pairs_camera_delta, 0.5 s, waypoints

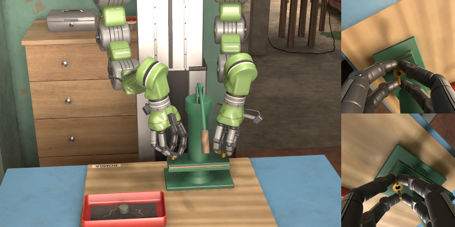R 5 113 1609, 23 88 41, 75 -43 51, 0, tips 19 -11 146, 18 5 145, -18 12 146, -18 -4 145. L 159 106 1619, -15 91 39, -36 32 -88, 0, tips 19 6 145, 18 -8 145, -18 -5 146, -18 10 146. Base. Camera 864, -1 -91 -40

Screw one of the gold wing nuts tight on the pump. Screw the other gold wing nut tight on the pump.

R: position x=+0 y=-13 z=-6 rotation rx=+8.3 ry=+29.8 rz=+10.6 thumb thumb_x=+0 thumb_y=-1 thumb_z=-1 index index_x=+0 index_y=+1 index_z=+0 middle middle_x=+0 middle_y=+1 middle_z=+0 ring ring_x=+0 ring_y=-1 ring_z=+1 | L: position x=-1 y=-13 z=-6 rotation rx=-6.4 ry=+27.6 rz=+16.8 thumb thumb_x=+0 thumb_y=+1 thumb_z=-1 index index_x=+0 index_y=-1 index_z=+0 middle middle_x=+0 middle_y=-1 middle_z=+0 ring ring_x=+0 ring_y=+1 ring_z=+0 | base forward=+0 left=+0 turn_left=+0.0
